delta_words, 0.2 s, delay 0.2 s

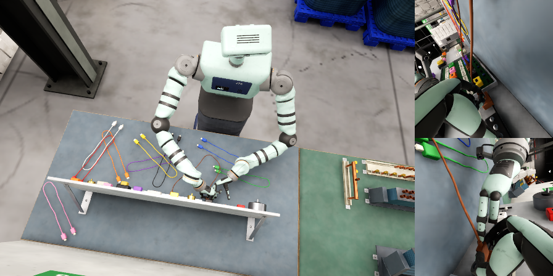R 75 1229 122, -8 87 -48, 99 0 -16, 6, tips 14 26 91, 15 52 91, 5 38 53. L 136 1222 133, -10 34 -93, 99 1 -10, 64, tips 13 11 103, 15 -94 102, 5 -37 62. Base. Camera 1290, 6 93 35, 100 -6 0

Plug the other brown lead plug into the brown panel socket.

R down 2 near 4 tipnear 1 cw 1 tipleft 1 close 6t502521488i505480485m500500500 L left 1 down 2 near 11 ccw 2 close 16t500500500i496514504m500500500 B500500500
